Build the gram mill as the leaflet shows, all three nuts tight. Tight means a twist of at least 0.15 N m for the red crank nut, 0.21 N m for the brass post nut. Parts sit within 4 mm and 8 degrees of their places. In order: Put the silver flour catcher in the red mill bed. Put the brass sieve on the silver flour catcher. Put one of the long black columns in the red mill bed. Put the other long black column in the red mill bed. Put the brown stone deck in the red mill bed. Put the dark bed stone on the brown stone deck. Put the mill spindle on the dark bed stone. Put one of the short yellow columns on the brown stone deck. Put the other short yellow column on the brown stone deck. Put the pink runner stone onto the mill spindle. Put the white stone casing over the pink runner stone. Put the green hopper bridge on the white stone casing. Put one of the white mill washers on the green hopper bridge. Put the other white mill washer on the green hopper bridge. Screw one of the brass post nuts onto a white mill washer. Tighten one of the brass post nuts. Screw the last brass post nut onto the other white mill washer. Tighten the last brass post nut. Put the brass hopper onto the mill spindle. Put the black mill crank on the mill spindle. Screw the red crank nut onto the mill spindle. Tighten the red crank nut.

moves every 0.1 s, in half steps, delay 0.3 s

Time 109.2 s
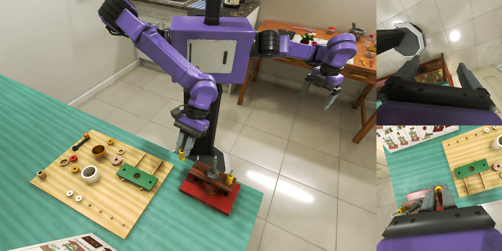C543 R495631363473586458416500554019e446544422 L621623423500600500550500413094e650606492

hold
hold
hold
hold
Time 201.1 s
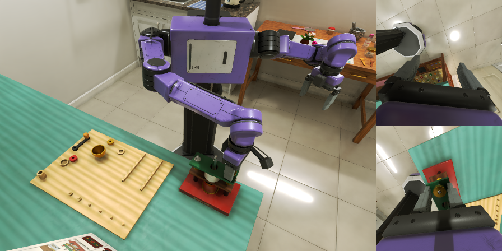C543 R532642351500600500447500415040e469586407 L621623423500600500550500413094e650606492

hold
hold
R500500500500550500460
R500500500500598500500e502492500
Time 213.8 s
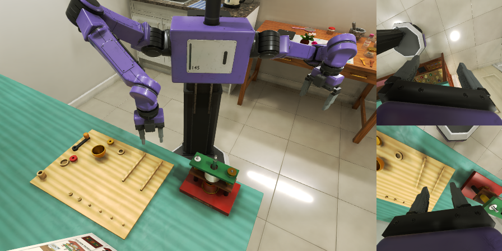C543 R458643386501600499598500519052e405552444 L621623423500600500550500413094e650606492

R401544554500478502500
R433534540502484502500
R457524527502488502500
R468518519502492502500e487532532
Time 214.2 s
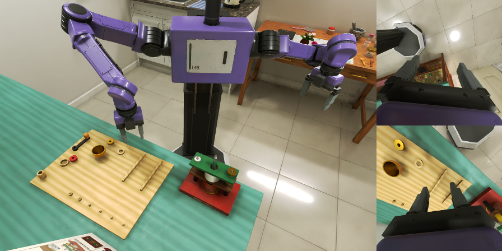C543 R439650396501600499595500532052e390567461 L621623423500600500550500413094e650606492

R476516521504492500500e504476516
R478516522504492498500e544382485
R472512517500494500500e583320460
R468510511498496502500e583338462
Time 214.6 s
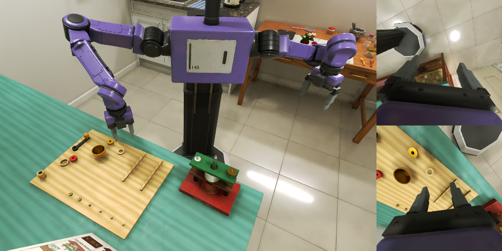C543 R432654400500600500593500537052e387573466 L621623423500600500550500413094e650606492

R464510509496496502500e564396479
R446520519498492502500e536444499
R423532534498486500500e524464509
R407546544500482500500e514474510
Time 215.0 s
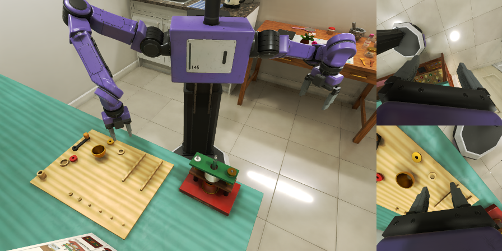C543 R428656403500600501591499541052e397551463 L621623423500600500550500413094e650606492

R403554548500482500500e510484506
R419556542500484502500e506494492
R437556531500488502500e506502480
R458542521e504502478
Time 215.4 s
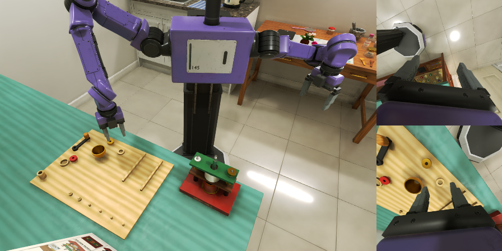C543 R417661407501600500588499547052e400546464 L621622423500600500550500413094e650606492

R476526511e504502482
hold
hold
hold
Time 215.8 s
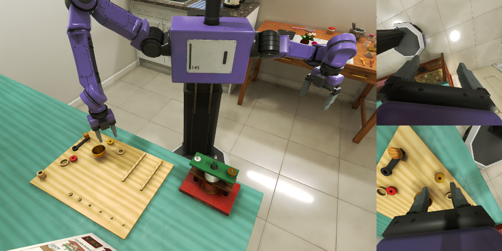C543 R409668412500600500585500552052e400547462 L621623423500600500550500413094e650606492

hold
R502516506e508498482
R506530512500502500500e515498466
R506542516e515504456
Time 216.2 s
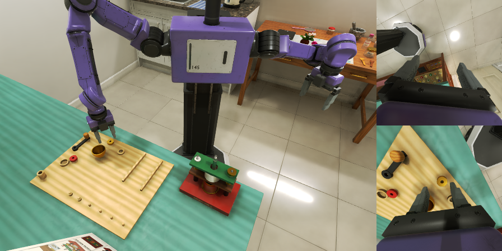C543 R407670412500600500585500553052e401546461 L621623423500600500550500413094e650606492

R508546514
R504544510
R504538506
R500526504
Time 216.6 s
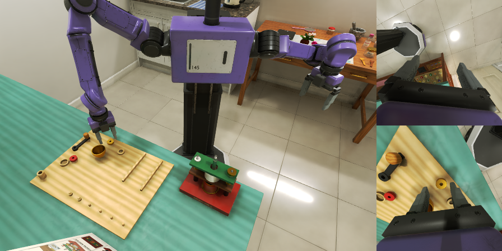C543 R408674414500600500585500552052e403547456 L621622423500600500550500413094e650606492

hold
R500506500
hold
hold
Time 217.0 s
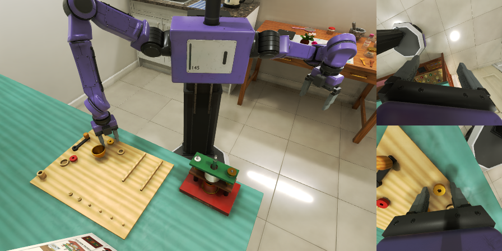C543 R408679415500600500585500552052e403549452 L621622423500600500550500413094e650606492

R500500500500502500460
R500500500500502500460
R500500500500500500460
R500500500500500500500
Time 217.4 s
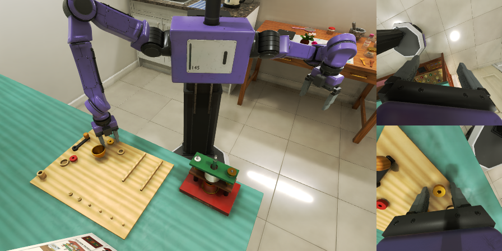C543 R408680415500600500585500552052e403549451 L621623423500600500550500413094e650606492

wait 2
R508480496500494500500
R520458490500484500500
R545432477500464500500
R571418464500444500500e511466532
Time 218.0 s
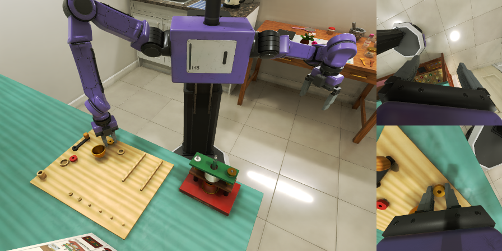C543 R409679415500600500586500552029e403549451 L621623423500600500550500413094e650606492

R595412454500428500500e511474524
R607414446500416500500e508484514
R615418441500410500500e508492500
R619422439500406500500
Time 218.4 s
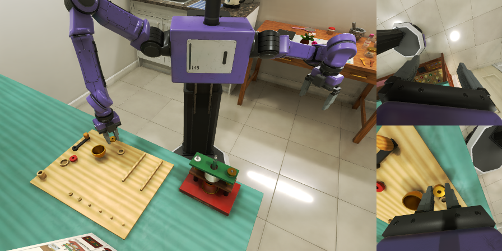C543 R415671411500600500575500566029e405545454 L621622423500600500550500413094e650606492

R621424437500404500500
R623428437500404498500
R627432437500402498500
R629436435500402498500
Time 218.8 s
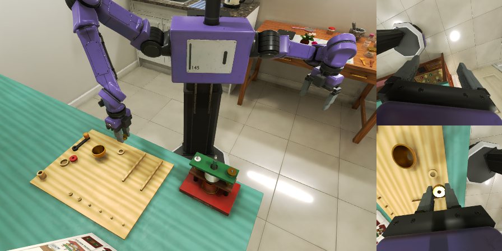C543 R434657402499600500533501595029e407543454 L621622423500600500550500413094e650606492

R629440435500400498500e536510431
R631446435500400498500e542514425
R631452435500398498500e550516423
R631458435500398498500e558520421
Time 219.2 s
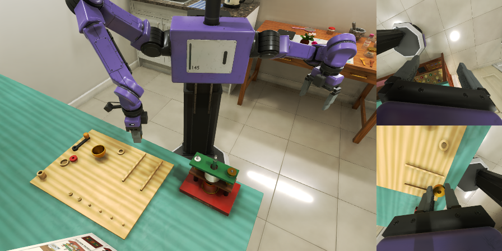C543 R452647392499600500483500599029e411543446 L621622423500600500550500413094e650606492

R633462435500398498500e566522421
R633466433500398498500e570528420
R633472435500400498500
R629476435500400498500
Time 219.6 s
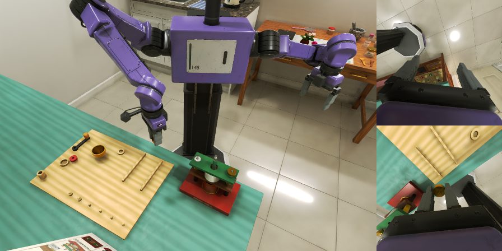C543 R471640383499600500436499577029e419545435 L621623423500600500550500413094e650606492

R625482437500404498500
R617488439498408498500
R599500450498424498500
R577510462498442498500
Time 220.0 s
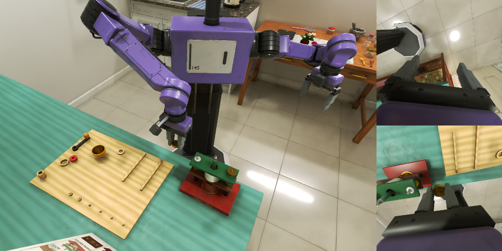C543 R490636373499600501406499535029e431550423 L621623423500600500550500413094e650606492

R547512475498464498500
hold
hold
R502502498500498500500
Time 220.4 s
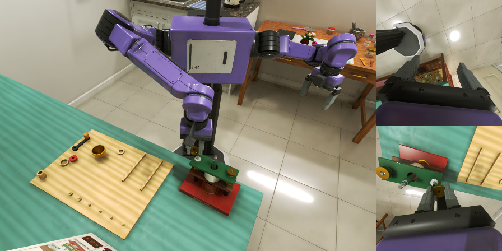C543 R503636367500600500400500501029e441555416 L621623423500600500550500413094e650606492

hold
hold
hold
R498502500
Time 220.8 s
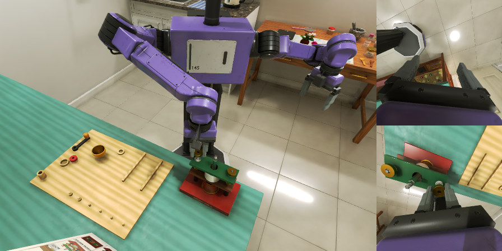C543 R505637366500600500400500498029e442556416 L621622423500600500550500413094e650606492

R498504500
R498508500
R498512500
R500514500
R500516500
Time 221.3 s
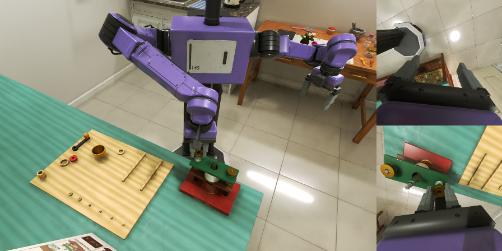C543 R505637366500600500400500498029e442556415 L621623423500600500550500413094e650606492

R500516500
R500516500
hold
hold
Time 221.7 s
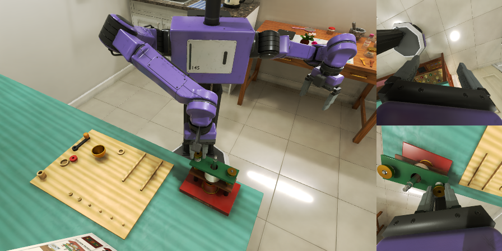C543 R504639366500600500400500498029e442557415 L621623423500600500550500413094e650606492

R500502502
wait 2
R500502502500546500500e506492502
R500502500500592500500
R502502500500634500500
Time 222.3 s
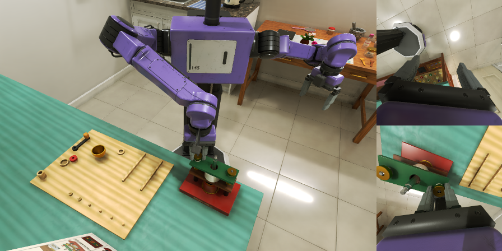C543 R504641366500600500400500498029e442558415 L621623423500600500550500413094e650606492

R502502500500654500500
R502502500500662500500
R502502500500664500500e550456521
R500502500500664500500
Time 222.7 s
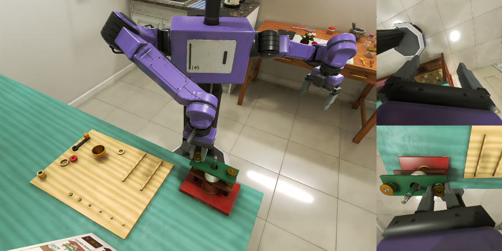C543 R504641366500600500413500548029e446553416 L621622423500600500550500413094e650606492

R500502500500664500500
R500502498500664500500
R500502498500664500500
R500502498500664500500
